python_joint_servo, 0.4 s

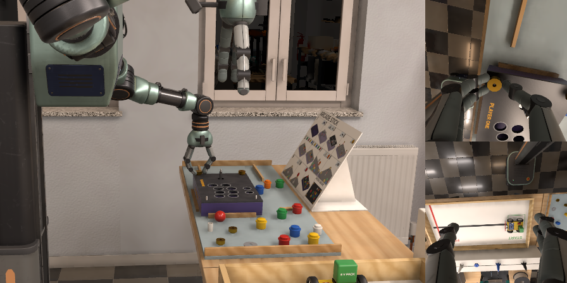R joints 28 98 125 -67 109 127, 330 -399 534, 0 0 -100, 0 100 0, 126, tips 0 -75 146, 12 74 147, -12 74 147. L joints 2 52 64 54 -76 167, 378 623 80, 0 0 -100, 99 14 0, 21, tips 0 19 145, 12 -19 146, -12 -19 147. Torso joints 906. Base. Camera 180 -1311 649, 12 96 -23, 99 -12 2
right.servo_j([0.494, 1.702, 2.188, -1.171, 1.898, 2.221])
right.gripper.move(0.126)
right.move_thumb(0.000, -0.075, 0.146)
right.move_index(0.012, 0.074, 0.147)
right.move_middle(-0.012, 0.074, 0.147)
left.servo_j([0.026, 0.911, 1.113, 0.951, -1.321, 2.913])
left.gripper.move(0.021)
left.move_thumb(0.000, 0.019, 0.145)
left.move_index(0.012, -0.019, 0.146)
left.move_middle(-0.012, -0.019, 0.147)
torso.move(0.906)
base.move(0.000, 0.000, 0.000)

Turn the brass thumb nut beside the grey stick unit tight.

right.servo_j([0.496, 1.701, 2.188, -1.172, 1.899, 2.221])
left.servo_j([0.017, 0.915, 1.121, 0.962, -1.312, 2.286])
left.gripper.move(0.000)
left.move_thumb(0.000, -0.008, 0.132)
left.move_index(0.012, 0.002, 0.138)
left.move_middle(-0.012, 0.002, 0.137)
